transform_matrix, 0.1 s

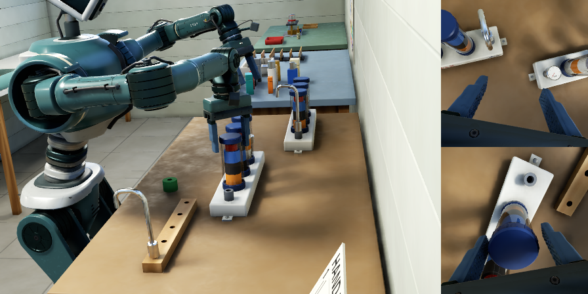R 429 -56 152, 1 0 -100, -81 -58 0, 73. L 425 339 237, 37 -18 -91, -43 -90 0, 73. Base. Camera 695 -1429 588, -20 93 -30, 98 18 -8
right matrix: 0.583 -0.812 0.006 0.429 -0.812 -0.583 -0.001 -0.056 0.005 -0.004 -1.000 0.152; gripper: 0.073
left matrix: 0.821 -0.433 0.372 0.425 -0.393 -0.901 -0.182 0.339 0.414 0.003 -0.910 0.237; gripper: 0.073
base: 0.000 0.000 0.000

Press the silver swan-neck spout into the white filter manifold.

right matrix: 0.583 -0.813 0.008 0.429 -0.813 -0.583 0.006 -0.056 0.000 -0.009 -1.000 0.152
left matrix: 0.821 -0.433 0.372 0.425 -0.393 -0.902 -0.182 0.339 0.414 0.003 -0.910 0.237
